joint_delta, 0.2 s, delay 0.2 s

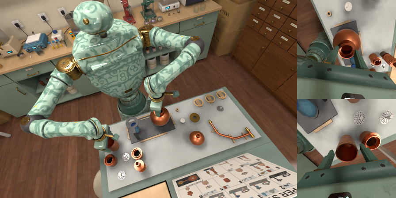R joints 86 52 -83 112 -134 111 -40, 453 -235 99, 0 -1 -100, 90 -44 0, 80. L joints 106 26 -91 101 -119 110 -90, 465 78 183, 1 0 -100, 76 -65 1, 47. Torso joints 310. Base. Camera 779 -60 804, -54 16 -83, 47 87 -13

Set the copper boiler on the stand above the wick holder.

R497499500500498497503500 L500499498498501501498483 B500500500
